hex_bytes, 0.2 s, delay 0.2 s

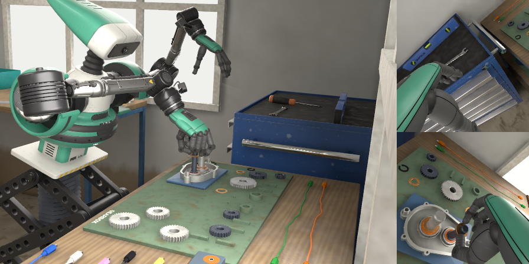R 7 345 1167, 3 100 6, 90 0 -43, 11, tips 18 28 107, 18 64 108, 6 44 64, -10 42 58, -21 41 52. L 49 156 1607, 0 100 0, -92 0 39, 96, tips 15 12 123, 21 -106 124, 4 -106 125, -13 -107 122, -28 -104 102. Base. Camera 422, 1 23 97, 100 -5 0

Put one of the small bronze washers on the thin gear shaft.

7F97FC8468068C07FFFFF800800800800800800800800800800800800800800800800800800800800800000800800800800800800800800800800800800800800800800800800
